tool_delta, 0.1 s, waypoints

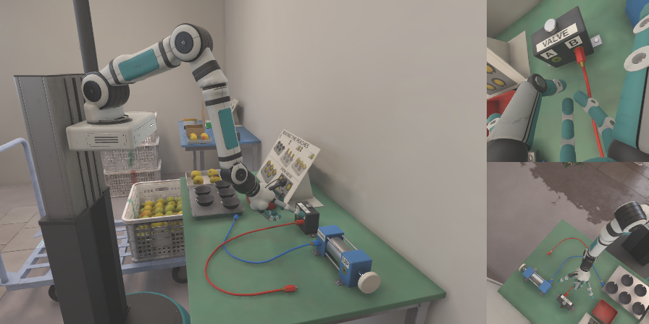R 130 498 946, 63 70 32, -62 71 -33, 19, tips 0 -17 146, 113 -37 129, 10 14 146, -10 14 146, -111 -36 131. Base. Camera 1401, 0 31 95, 100 0 0

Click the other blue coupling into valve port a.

R473522478490484482492t500506497i499500501m497496497r503495497l500500500 B500500500
